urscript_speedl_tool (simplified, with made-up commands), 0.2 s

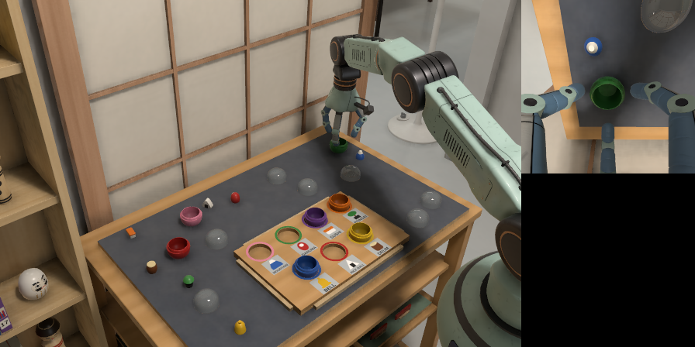R 222 794 1299, 0 100 0, -99 0 -17, 63, tips 0 -40 146, 34 19 146, -35 20 146. Base. Camera 861, 0 58 81, 100 0 0

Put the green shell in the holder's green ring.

speedl(in_tool([-0.006, -0.004, 0.071, 0.00, 0.00, 0.00]), a=5)
rq_move(141)
set_thumb([0.000, 0.000, 0.000])
set_index([0.000, 0.000, 0.000])
set_middle([0.000, 0.000, 0.000])
set_base([0.000, 0.000, 0.00])
